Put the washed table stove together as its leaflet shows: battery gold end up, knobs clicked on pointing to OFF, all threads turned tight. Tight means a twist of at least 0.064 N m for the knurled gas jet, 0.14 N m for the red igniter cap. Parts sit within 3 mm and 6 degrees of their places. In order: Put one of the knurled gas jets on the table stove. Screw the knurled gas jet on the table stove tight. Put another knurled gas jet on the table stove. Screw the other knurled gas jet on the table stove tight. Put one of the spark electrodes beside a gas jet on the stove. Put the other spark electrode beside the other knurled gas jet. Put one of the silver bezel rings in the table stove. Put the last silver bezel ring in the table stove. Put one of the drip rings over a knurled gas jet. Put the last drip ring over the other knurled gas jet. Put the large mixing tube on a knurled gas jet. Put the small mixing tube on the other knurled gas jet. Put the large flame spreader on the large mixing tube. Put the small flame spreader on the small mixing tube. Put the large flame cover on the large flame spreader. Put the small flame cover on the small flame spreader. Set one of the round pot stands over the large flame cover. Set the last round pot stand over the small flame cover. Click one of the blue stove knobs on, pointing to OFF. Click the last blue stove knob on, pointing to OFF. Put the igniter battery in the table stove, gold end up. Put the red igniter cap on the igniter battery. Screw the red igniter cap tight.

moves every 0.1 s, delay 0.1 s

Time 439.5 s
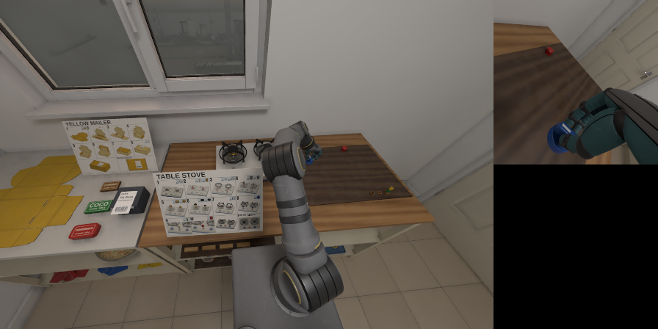C549 R581643391504600500599496512007t514528604i520547605m506548605e520570317 E494549

B500573500
B500570501
B500567501
B500563501
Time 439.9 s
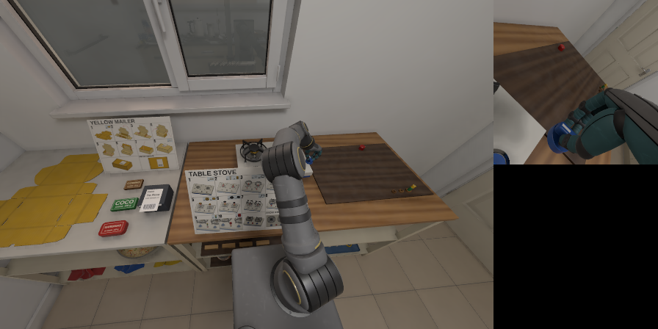C549 R581643391504600500599496512007t514528604i520547605m506548605e524570317 E494549

R501500500500500501500 B500560500
R501500500 B499556500
B499552500
B500547501
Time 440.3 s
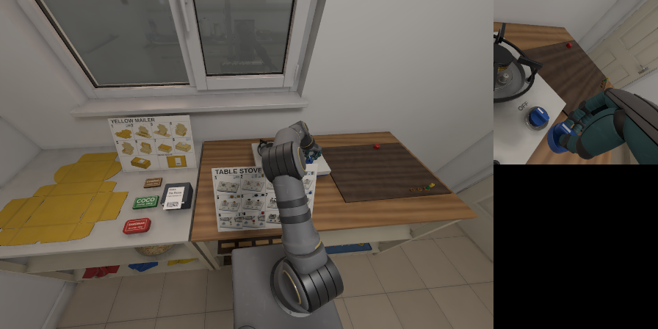C549 R581643391504600500599496512007t514528604i520547605m506548605e525569317 E494549

Rt501515495m499494497 B500543501
B500538500
B500533500
B500528500
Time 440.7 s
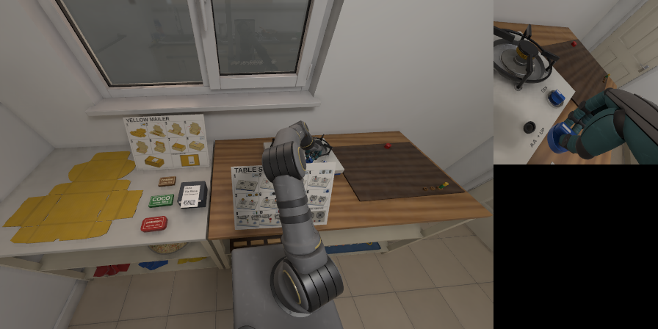C549 R581643391503600500599497512007t514528604i520547605m505548605e525569317 E494549

B500523500
B500517500
B500511500
B500506500
